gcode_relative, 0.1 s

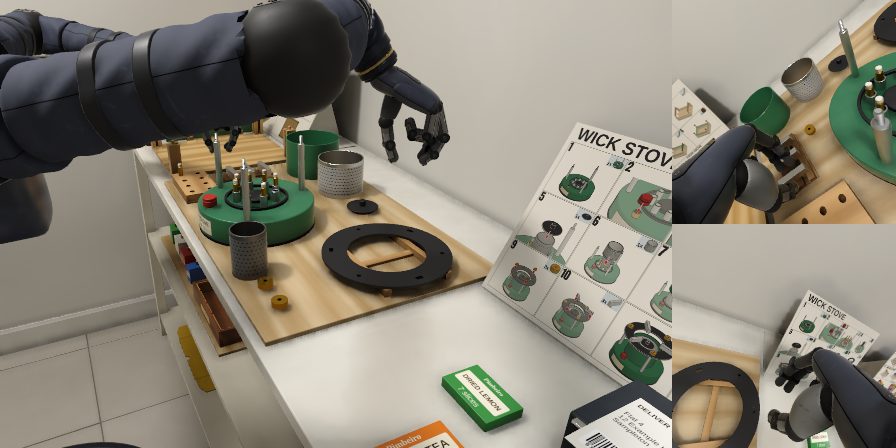R 610 -240 226, -1 0 -100, 86 -51 -1, 29, tips 15 24 125, 24 69 125, 6 69 126, -10 40 66, -21 39 60. L 500 276 114, 2 0 -100, -99 13 -2, 18, tips 15 -30 125, 24 -63 126, 6 -63 125, -10 -40 66, -21 -39 60. Base. Camera 103 -832 479, 49 76 -43, 85 -53 2

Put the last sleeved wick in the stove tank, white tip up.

T1 G91 G1 X0.0 Y0.0 Z0.0 A0.0 B0.0 C0.0 S29.1
T2 G91 G1 X-14.4 Y17.3 Z-6.4 A0.2 B0.1 C-2.1 S18.8
